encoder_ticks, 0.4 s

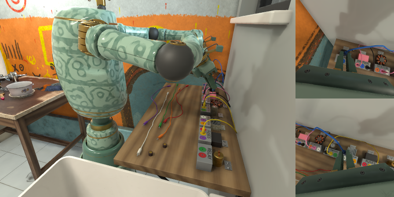R joints 86 50 -82 120 83 -98 95, 521 -204 187, 55 0 -84, 8 -100 5, 10. L joints 91 31 -86 68 89 -69 38, 704 207 185, 55 -12 -82, -34 -94 -9, 9. Torso joints 353. Base. Camera 169 -867 433, 10 91 -40, 99 -11 0
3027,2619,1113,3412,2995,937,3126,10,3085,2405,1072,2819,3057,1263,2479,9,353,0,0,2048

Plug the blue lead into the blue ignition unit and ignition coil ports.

3001,2389,1107,3245,2842,933,3233,0,3052,2423,1086,2847,2957,1368,2573,0,353,0,0,2048
